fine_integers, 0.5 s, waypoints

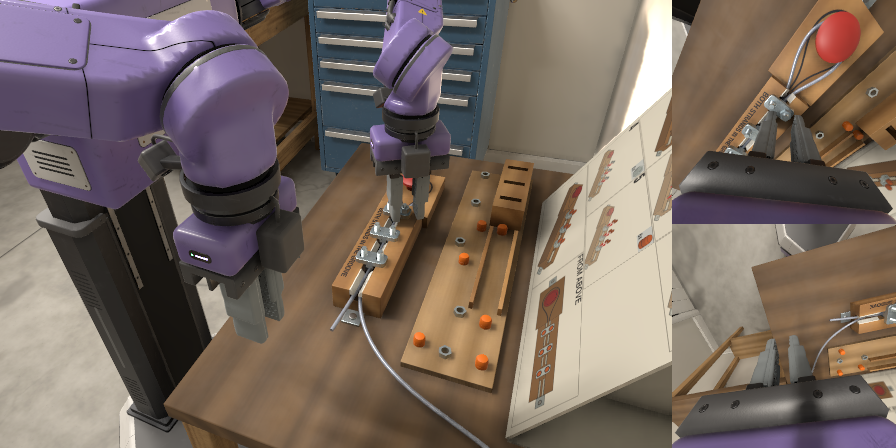R 418 -277 142, -1 0 -100, 1 100 0, 18. L 453 39 57, 0 0 -100, 86 51 0, 23. Base. Camera 623 -520 472, -36 71 -60, 91 42 -5
41785,-27685,14234,-197,-31365,10,1764,45263,3875,5701,-15475,-27335,-12,2295,0,0,0

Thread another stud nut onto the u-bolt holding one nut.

41778,-27681,14264,-197,-31368,13,1764,46604,3861,9863,-16852,-26522,3,1838,-4,-1,-10
